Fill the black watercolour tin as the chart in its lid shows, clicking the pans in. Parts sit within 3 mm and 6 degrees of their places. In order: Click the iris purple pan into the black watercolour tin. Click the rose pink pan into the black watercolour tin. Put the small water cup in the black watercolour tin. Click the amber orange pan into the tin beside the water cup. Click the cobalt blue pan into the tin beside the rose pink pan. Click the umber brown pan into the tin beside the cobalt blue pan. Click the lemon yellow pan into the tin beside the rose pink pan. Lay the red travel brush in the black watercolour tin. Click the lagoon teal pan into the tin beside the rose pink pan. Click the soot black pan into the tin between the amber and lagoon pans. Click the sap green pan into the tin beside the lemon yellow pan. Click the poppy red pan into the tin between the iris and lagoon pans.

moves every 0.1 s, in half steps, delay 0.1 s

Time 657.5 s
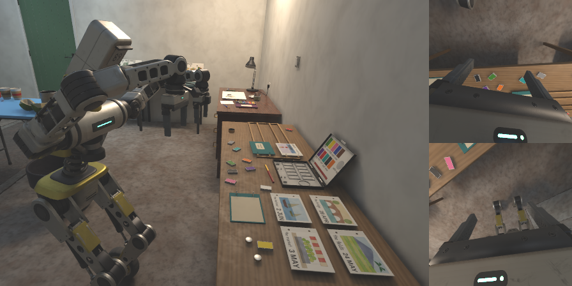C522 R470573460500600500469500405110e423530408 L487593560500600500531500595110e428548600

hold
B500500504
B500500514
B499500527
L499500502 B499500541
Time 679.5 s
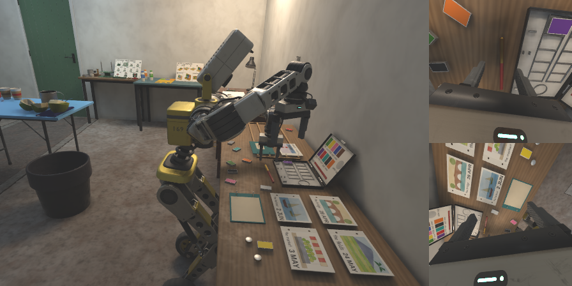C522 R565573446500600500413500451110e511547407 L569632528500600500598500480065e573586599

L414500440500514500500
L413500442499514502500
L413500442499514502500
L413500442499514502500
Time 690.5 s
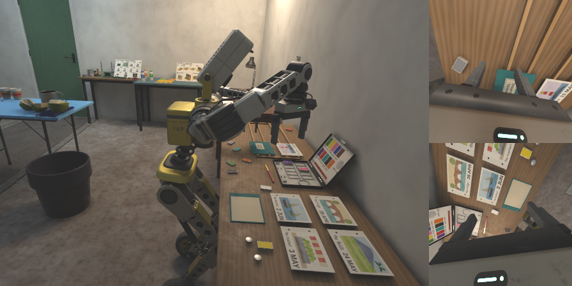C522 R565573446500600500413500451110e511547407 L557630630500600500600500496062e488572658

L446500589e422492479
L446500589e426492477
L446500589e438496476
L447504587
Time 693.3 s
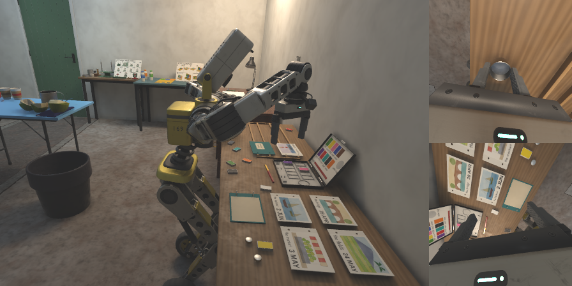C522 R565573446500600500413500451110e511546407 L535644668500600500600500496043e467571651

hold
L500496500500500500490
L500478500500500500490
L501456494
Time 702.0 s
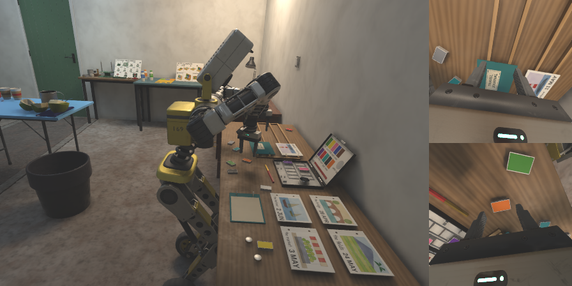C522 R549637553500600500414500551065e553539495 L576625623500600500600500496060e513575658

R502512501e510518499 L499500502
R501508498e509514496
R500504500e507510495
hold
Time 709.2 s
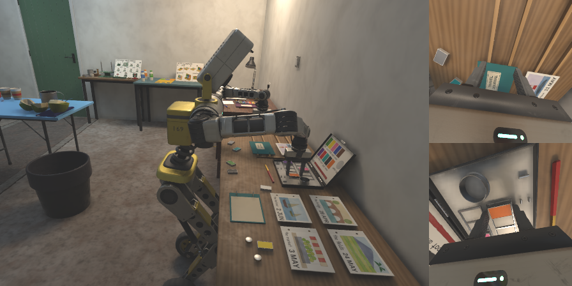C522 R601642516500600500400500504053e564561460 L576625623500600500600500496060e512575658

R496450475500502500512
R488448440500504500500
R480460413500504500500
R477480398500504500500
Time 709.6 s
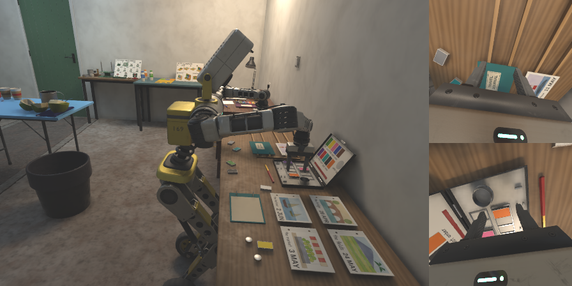C522 R600632507500600500400500506065e561556453 L576625623500600500600500496060e512575658

R477496393499506502500e454486414
R478500391499506502500e449490419
R478500391499506502500e446498421
R477500391499508502500
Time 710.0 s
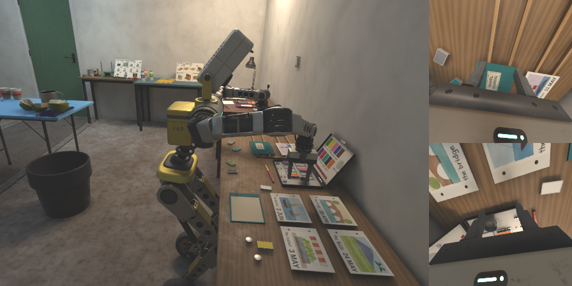C522 R594631483500600500400500510065e551553434 L576625623500600500600500496060e512575658

R476500392499508502500
R477500393500506500500
R478502391500506500500
R478500391498508499500e431530443
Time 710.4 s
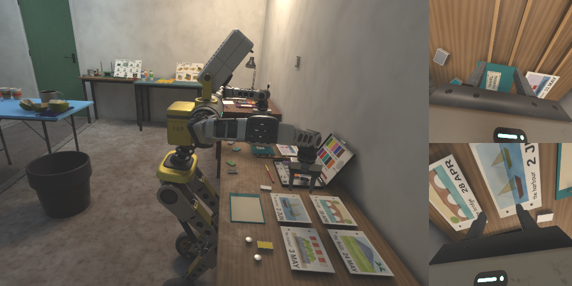C522 R589631457500600501401500516065e533556414 L576625623500600500600500496060e512575658

R478500391497508501500
R477502391499508502500
R478500391500508500500
R477500393500508500500
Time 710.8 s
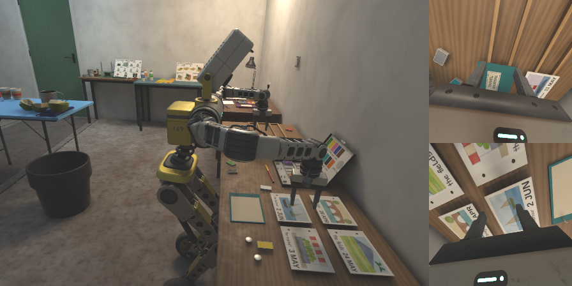C522 R584631433500600501402500522065e518563405 L576625623500600500600500496060e512575658

R477500393497508501500
R477500391497508501500
R477500391500506500500
R478500391500506500500
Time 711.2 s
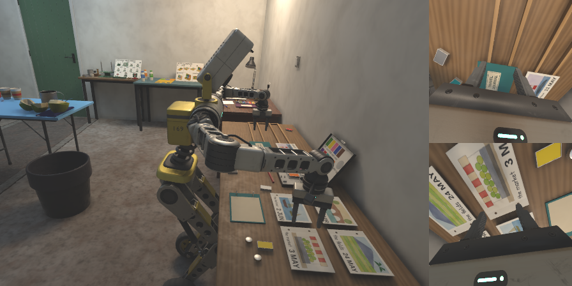C522 R579631409500600501404500527065e507568401 L576625623500600500600500496060e512575658

R477500393497508501500
R477500393497508501500
R477500393500506500500
R477500393500506500500
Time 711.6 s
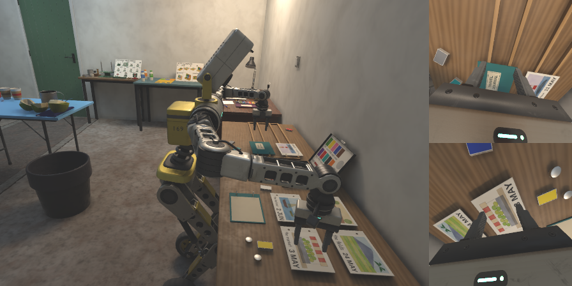C522 R574631385500600501405500532065e504570400 L576625623500600500600500496060e512575658

R478504396
R479510399497504501500
R484520418
R489530446498502499500
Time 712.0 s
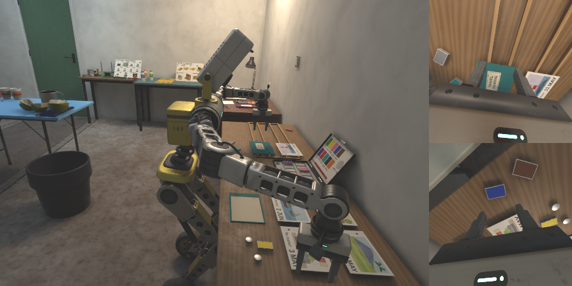C522 R569633364500600500406500535065e508571401 L576625623500600500600500496060e512575658

R496530470
R500522488
R501512498
R502506501
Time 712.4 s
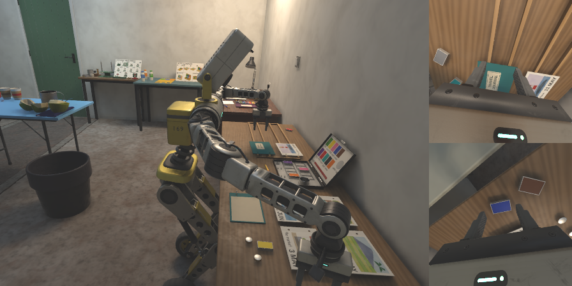C522 R568638360500600500406500535065e510572401 L576625623500600500600500496060e512575658

R502504501
hold
hold
hold
R497512501
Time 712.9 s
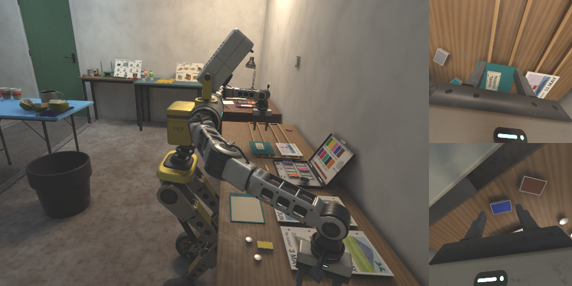C522 R569639360500600500406500535065e510572401 L576625623500600500600500496060e512575658

R497524501
R497528501
R500522500
R500514500
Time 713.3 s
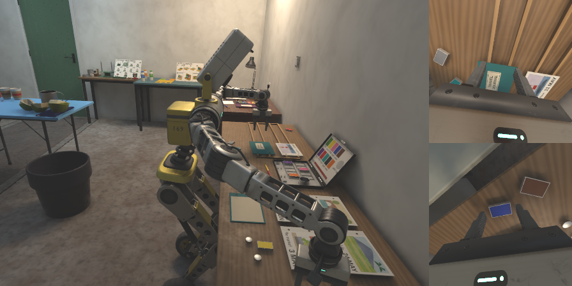C522 R568644360500600500406500535065e511573401 L576625623500600500600500496060e512575658

R502506501
R502502501
hold
hold
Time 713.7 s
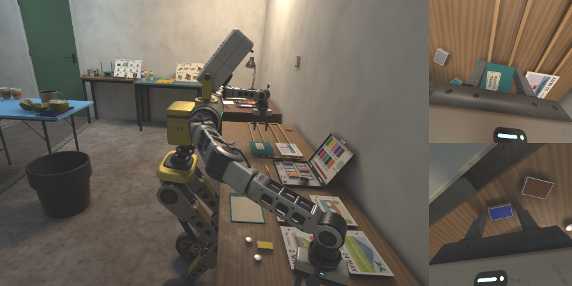C522 R568645360500600500406500535065e511574401 L576625623500600500600500496060e512575658

R500500500500500500465
hold
hold
hold
R500496500500500500490
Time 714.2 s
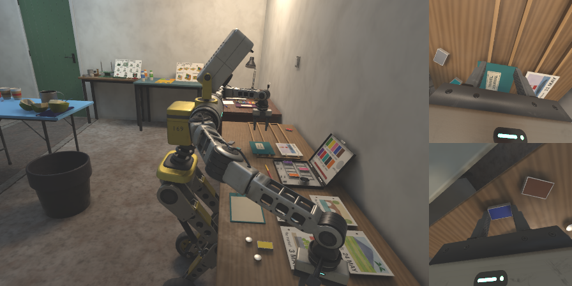C522 R568645360500600500406500535046e511574401 L576625623500600500600500496060e512575658

R500476500500500500490
R502454505500500500490
R508436527e480474498
R515432552502498501500e477478496
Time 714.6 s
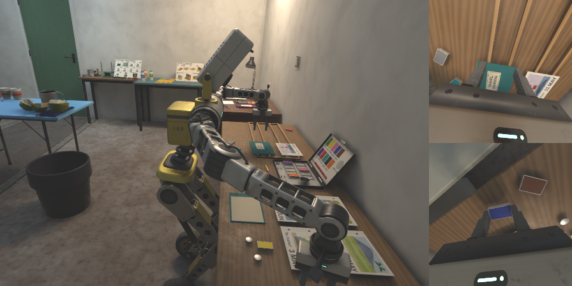C522 R569636363500600500406501535046e508571401 L576625623500600500600500496060e512575658

R521450576502496501500e477492496
R527478591500494500500e488492498
R532494598500494500500e496496500
R532498603502494501500e508496502
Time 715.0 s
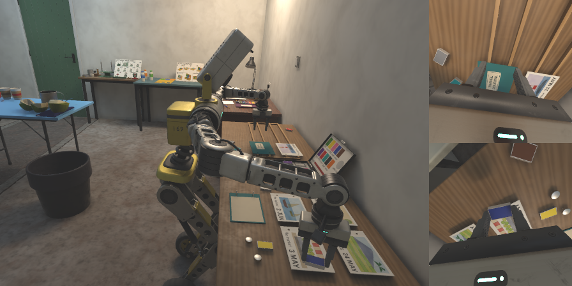C522 R574629379500600499405500532046e505569400 L576625623500600500600500496060e512575658

R530502602502494501500
R532500603500494500500
R532500603501494498500
R531500600503494499500
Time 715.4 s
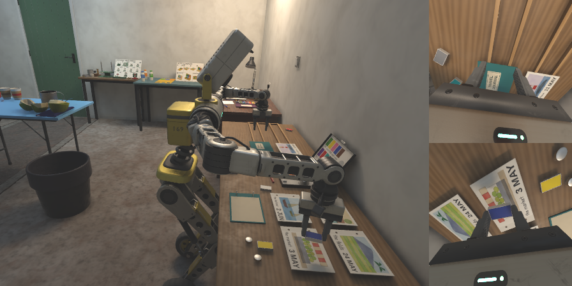C522 R582629404500600499404500527046e510567401 L576625623500600500600500496060e512575658

R531500600502494501500
R532500603500494500500e551478519
R530500602500494500500e554478523
R531500600501494498500e556482527
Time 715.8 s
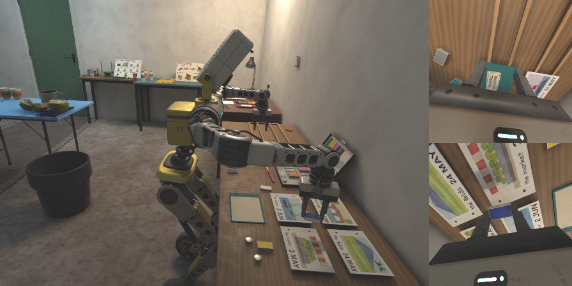C522 R587629424500600499403500523046e518564404 L576625623500600500600500496060e512575658

R530502602503494499500e558482532
R530500602502492501500e562486537
R531498600500492500500e563488542
R531500600501494498500e561490546
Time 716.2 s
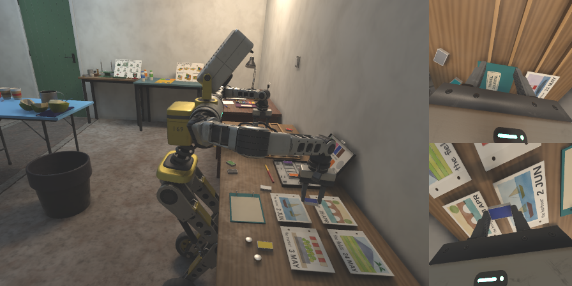C522 R594629446499600500402499518046e530561411 L576625623500600500600500496060e512575658

R531500600501494498500e562490553
R530498602500494500500
R530500602500494500500
R533500601501494498500
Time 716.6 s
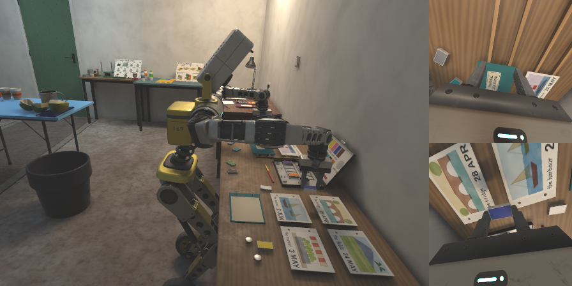C522 R602629471500600499401500513046e548558427 L576625623500600500600500496060e512575658

R531500600501494498500
R530498602500494500500
R530500602500494500500
R531500600501494498500e539506586
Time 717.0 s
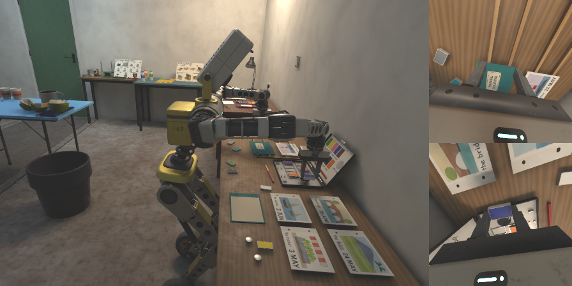C522 R609629494500600499400500509046e559560444 L576625623500600500600500496060e512575658

R531502600501494498500e533506592
R531502600
R528512594500496500500
R525524583
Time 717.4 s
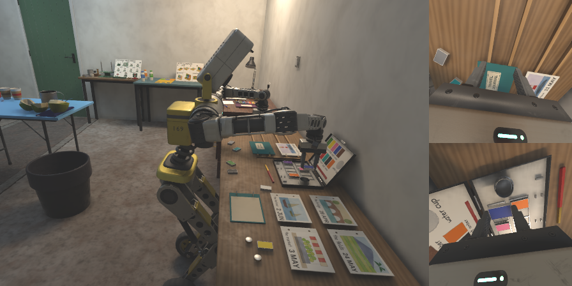C522 R615630515500600499400500505046e565563465 L576625623500600500600500496060e512575658

R517536555501496498500
R511538529501498498500
R506530510
R501518503
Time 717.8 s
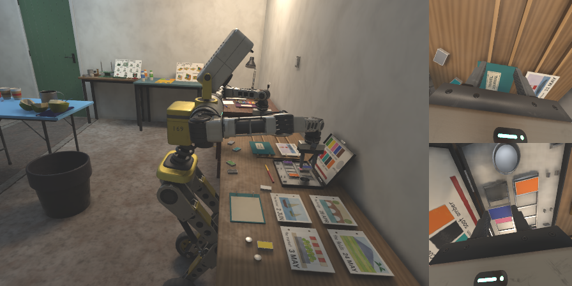C522 R618638524500600500400500504046e566569475 L576625623500600500600500496060e512575658

R500510500
R499506497
hold
hold
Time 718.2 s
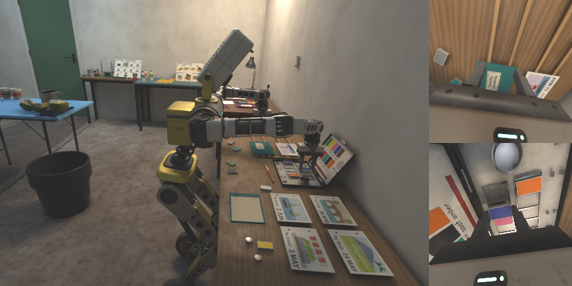C522 R618639523500600500400500504046e566570475 L576625623500600500600500496060e512575658

hold
R502510501
R503520499
R501520498
R500514500
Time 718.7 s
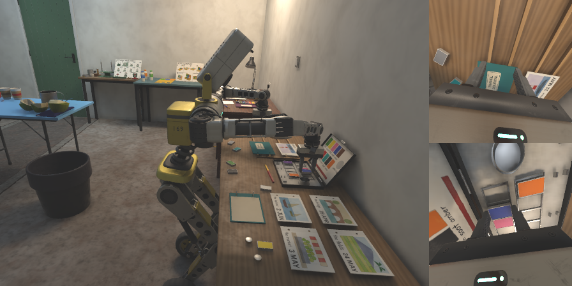C522 R618642523500600500400500504046e566571476 L576625623500600500600500496060e512575658

R500516500
R500520500
R500526500
R500534500
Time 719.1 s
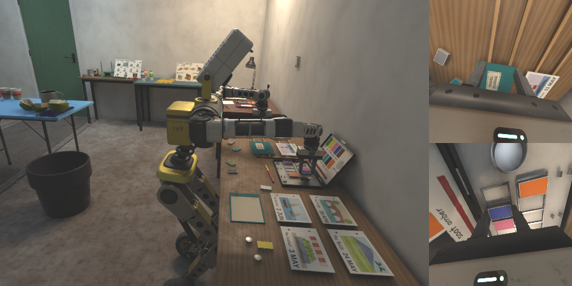C522 R618644524501600500400501504046e567572476 L575625623500600500600500496060e512575658

R501534498
hold
R501526498
R501516498
R501506498
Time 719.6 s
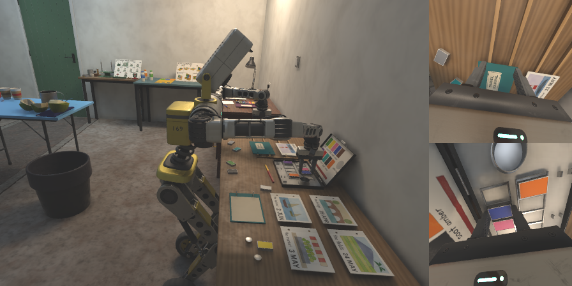C522 R618644524500600500400500504046e566573476 L575625623500600500600500496060e512575658

R501500498
hold
R501498498
hold
hold
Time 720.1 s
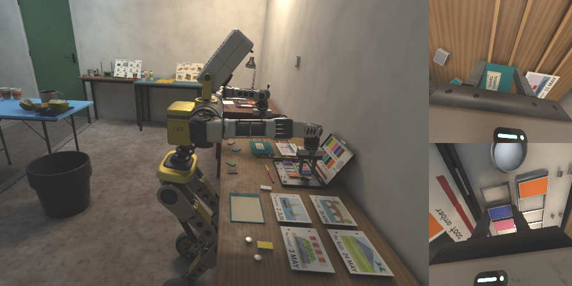C522 R618644524500600500400500504046e567573476 L576625623500600500600500496060e512575658

hold
R501496498
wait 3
R500496500500500500510
R500496500500500500507
hold
hold
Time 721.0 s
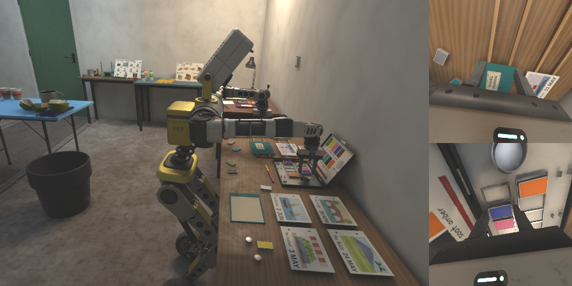C522 R618643523500600500400500504053e567572476 L576625623500600500600500496060e512575658

R498488499
R497466498
R491450479500502500512
R478446449500506500500
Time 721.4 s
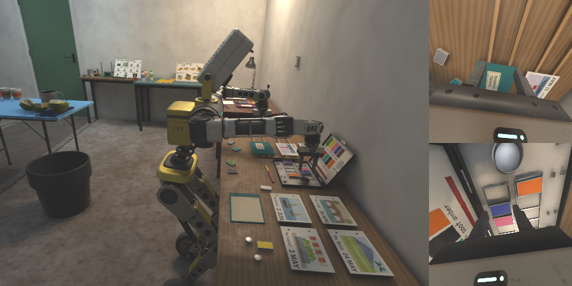C522 R617637522500600500400500504065e566568472 L576625623500600500600500496060e512575658

R467458420500508500500
R461480407500510500500e476462399
R459496401501512503500e470472403
R457500400501512503500
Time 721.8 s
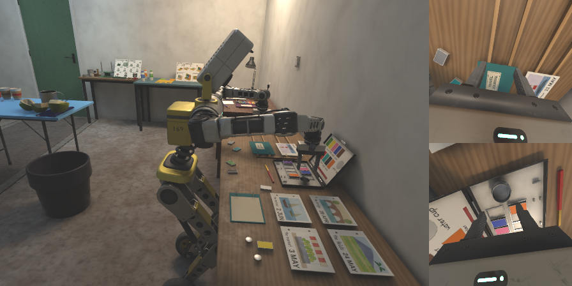C522 R610631505501600500401501511065e563561456 L576626623500600500600500496060e512575658

R458500399499512502500
R457500400500514500500
R459500401500514500500
R459502401499514502500
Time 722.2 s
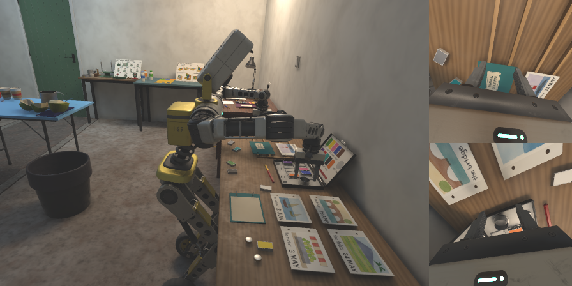C522 R600631480501600501402501522065e550558431 L576625623500600500600500496060e512575658

R457502400499514502500
R457500400499514502500e433500432
R457498400499514502500e430500440
R459500401500516500500
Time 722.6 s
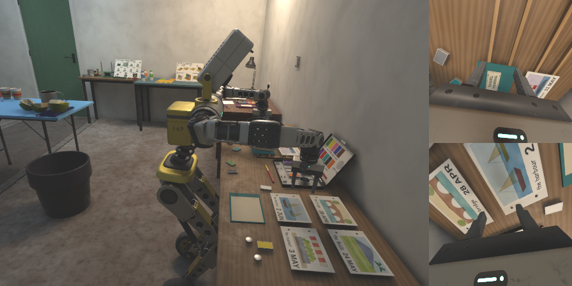C522 R592631461500600500405500531065e540558418 L576625623500600500600500496060e512575658

R460502400500516500500
R458500399499514502500
R457500400497514501500
R459500401497516501500
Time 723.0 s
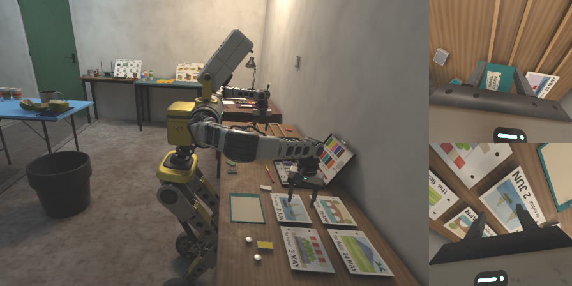C522 R581631436500600500410500543065e518563404 L576625623500600500600500496060e512575658

R459500401500516500500
R459500401500516500500
R457500400499514502500
R457500400499514502500
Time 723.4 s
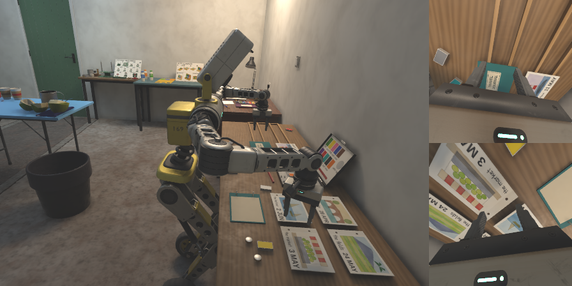C522 R572631414500600500416500554065e502570400 L576625623500600500600500496060e512575658

R457500400500514500500
R457500400498514499500
R459500401497514501500
R459500401499512502500
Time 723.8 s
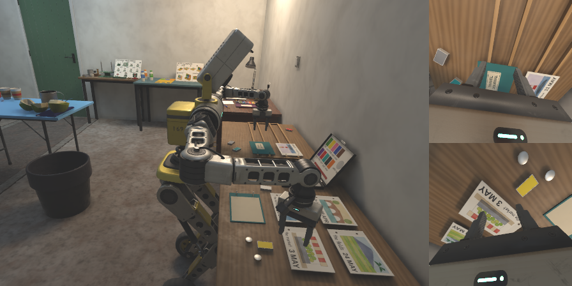C522 R563631393500600500422500562065e491575399 L576625623500600500600500496060e512575658

R459500401500512500500
R457502400499512502500
R460504404499510502500
R462510408498510499500
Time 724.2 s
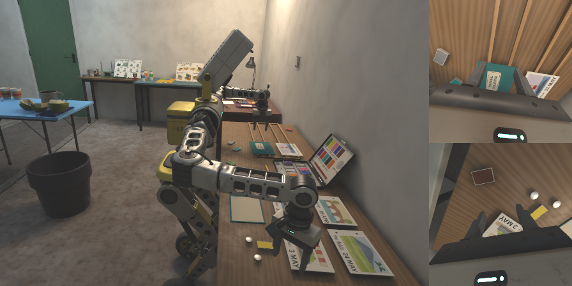C522 R554631371500600501427499569065e488577399 L576625623500600500600500496060e512575658

R469520425498508499500
R480528450
R491528475
R498522492
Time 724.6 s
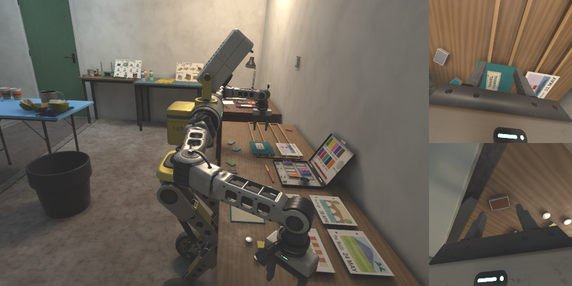C522 R549636359500600501430500571065e489576399 L576625623500600500600500496060e512575658

R498514499
R502506501
R502504501
hold
